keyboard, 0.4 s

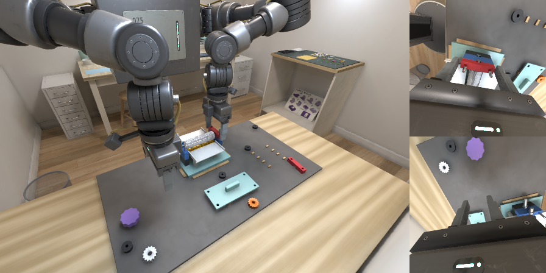R -93 356 306, -1 100 0, -50 0 87, 40. L 45 396 573, 0 100 0, 54 0 -84, 82. Base. Camera 497, 1 59 80, 100 -1 0

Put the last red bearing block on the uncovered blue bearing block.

L> d1 r13
